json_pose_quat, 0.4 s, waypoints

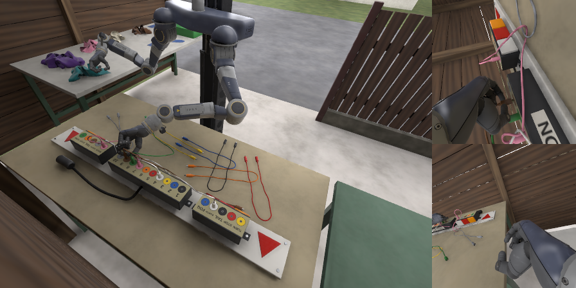R 399 -430 921, 7 82 -57, 100 -9 0, 11, tips 18 28 107, 18 66 108, 6 44 74, -9 40 66, -21 39 59. L 669 212 875, 77 44 -46, -52 86 -4, 1, tips 17 -36 106, 19 -58 108, 7 -45 63, -10 -43 56, -22 -42 51. Base. Camera 861 804 1482, -57 -43 -70, -65 76 6
{"right": {"position": [0.399, -0.430, 0.921], "rotation": [0.312, -0.654, -0.598, -0.342], "gripper": 0.011, "thumb": [0.018, 0.028, 0.107], "index": [0.018, 0.066, 0.108], "middle": [0.006, 0.044, 0.074], "ring": [-0.009, 0.040, 0.066], "little": [-0.021, 0.039, 0.059]}, "left": {"position": [0.669, 0.212, 0.875], "rotation": [0.504, -0.240, 0.821, 0.122], "gripper": 0.001, "thumb": [0.017, -0.036, 0.106], "index": [0.019, -0.058, 0.108], "middle": [0.007, -0.045, 0.063], "ring": [-0.010, -0.043, 0.056], "little": [-0.022, -0.042, 0.051]}, "base": [0.000, 0.000, 0.000]}

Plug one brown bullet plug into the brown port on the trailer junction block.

{"right": {"position": [0.400, -0.430, 0.921], "gripper": 0.012, "middle": [0.006, 0.043, 0.074], "ring": [-0.010, 0.040, 0.066]}, "left": {"position": [0.668, 0.211, 0.870], "rotation": [0.426, -0.254, 0.863, 0.100], "gripper": 0.000, "thumb": [0.019, -0.047, 0.100], "index": [0.021, -0.047, 0.101], "middle": [0.007, -0.044, 0.063], "ring": [-0.010, -0.044, 0.056], "little": [-0.021, -0.041, 0.051]}}
